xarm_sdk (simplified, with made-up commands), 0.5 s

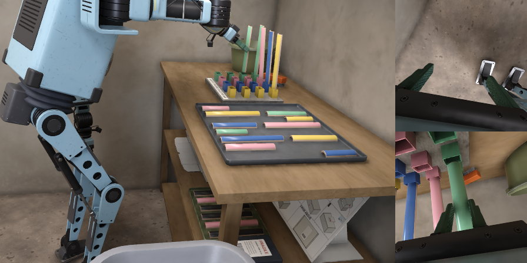R 706 -143 992, 73 -36 -59, 44 90 0, 31. L 143 322 378, 1 0 -100, 1 -100 0, 110. Base. Camera -475 -1332 1287, 58 72 -39, 80 -60 7
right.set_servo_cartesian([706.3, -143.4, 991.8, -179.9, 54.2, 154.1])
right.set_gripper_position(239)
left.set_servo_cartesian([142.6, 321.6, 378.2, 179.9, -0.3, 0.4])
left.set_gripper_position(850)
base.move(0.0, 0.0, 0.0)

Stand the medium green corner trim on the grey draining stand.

right.set_servo_cartesian([706.1, -143.4, 956.8, -179.9, 54.2, 154.1])
right.set_gripper_position(7)
base.move(0.2, 0.1, 0.0)
